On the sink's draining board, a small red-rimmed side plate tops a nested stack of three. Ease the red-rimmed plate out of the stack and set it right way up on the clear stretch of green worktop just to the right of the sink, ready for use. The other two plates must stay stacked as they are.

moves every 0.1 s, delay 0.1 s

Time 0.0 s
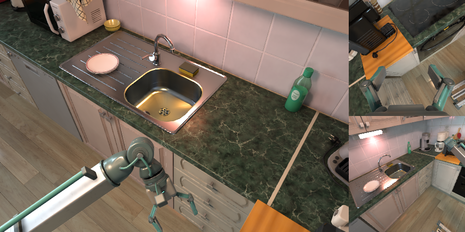C547 R502683322543570443411524461096e457653344

hold
B505500500
B517500500
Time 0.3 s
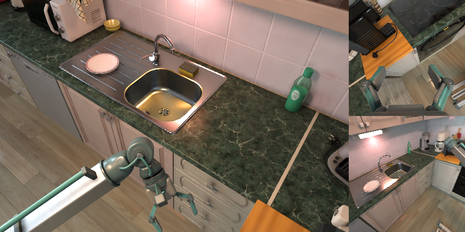C547 R502683322543570443411524461096e457653344

B532500500
B545500500
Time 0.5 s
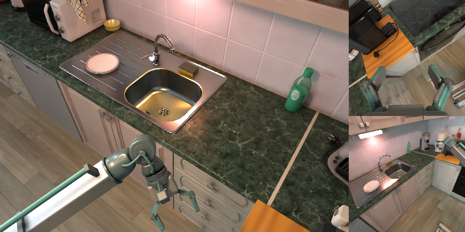C547 R505682325544570443411524461096e459653346

B553500500
B555500500
